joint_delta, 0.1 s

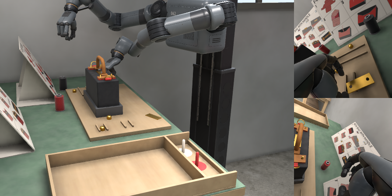R joints 34 68 -12 110 81 -79 2, 587 -287 283, 0 0 -100, 82 58 0, 9, tips 17 29 107, 25 64 109, 6 44 75, -13 40 67. L joints 87 -10 -99 81 49 -90 123, 412 -251 52, 5 7 -100, -99 -12 -5, 22, tips 18 -20 108, 26 -73 109, 6 -44 75, -13 -40 67. Torso joints 695. Base. Camera 1210 1171 519, -57 -76 -32, -80 59 1

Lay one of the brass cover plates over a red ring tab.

R501499499500500500500501t500500501i500500500m500500500r500500500 L495508503504497509503501t500500500i500500500m500500500r500500500 B500500500
